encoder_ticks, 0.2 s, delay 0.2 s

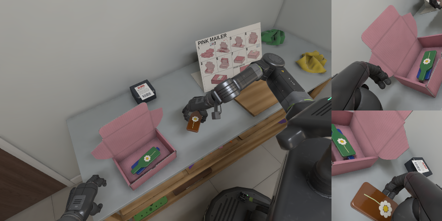R joints 101 54 -75 129 66 -83 61, 471 -154 887, -1 0 -100, 97 24 -1, 48, tips 15 15 124, 24 78 125, 7 78 125, -10 43 56, -22 42 51. L joints 107 66 -81 84 123 -61 -42, 585 307 942, 15 -21 -97, -55 79 -26, 50, tips 15 -15 124, 23 -79 125, 7 -79 125, -10 -40 66, -21 -39 59. Torso joints 153. Base. Camera 283 287 1561, 39 -49 -78, -84 -54 -8
3202,2659,1190,3511,2804,1104,2736,48,15,15,124,24,78,125,7,78,125,-10,43,56,-22,42,51,3266,2796,1121,3004,3446,1349,1576,50,15,-15,124,23,-79,125,7,-79,125,-10,-40,66,-21,-39,59,153,0,0,2048

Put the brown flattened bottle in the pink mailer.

3215,2405,1145,3353,2712,1007,2912,33,17,44,117,23,62,122,6,63,120,-10,43,56,-21,41,51,3265,2797,1121,3005,3446,1349,1575,49,15,-15,124,23,-78,125,7,-79,125,-10,-40,66,-21,-39,59,153,0,0,2048
